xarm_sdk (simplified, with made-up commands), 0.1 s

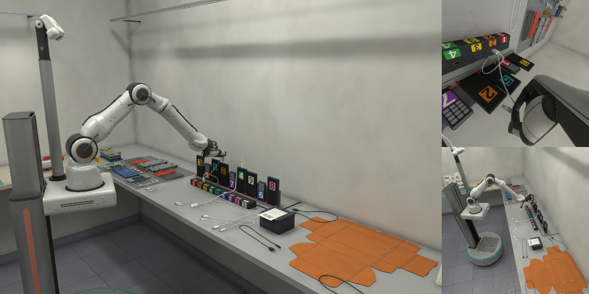R 843 279 982, 95 13 -30, -22 94 -27, 0, tips 24 56 155, 27 74 157, 10 64 89, -15 61 80, -31 59 72. Base. Camera 106 -1652 1538, 34 91 -24, 94 -35 -1
arm.set_servo_cartesian([843.0, 279.3, 982.3, -137.7, 66.5, -127.2])
arm.set_gripper_position(0)
arm.move_thumb(23.6, 56.0, 155.3)
arm.move_index(26.5, 73.7, 157.1)
arm.move_middle(9.6, 63.9, 89.3)
arm.move_ring(-14.5, 61.1, 79.7)
arm.move_little(-31.1, 59.4, 72.3)
base.move(0.0, 0.0, 0.0)

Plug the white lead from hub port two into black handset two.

arm.set_servo_cartesian([845.8, 279.1, 981.4, -136.6, 67.0, -126.8])
arm.move_thumb(24.9, 61.3, 152.5)
arm.move_index(27.1, 68.7, 154.1)
arm.move_middle(9.5, 64.0, 89.7)
arm.move_ring(-14.7, 61.2, 79.4)
arm.move_little(-31.0, 59.3, 72.1)
base.move(0.1, -0.1, 0.0)
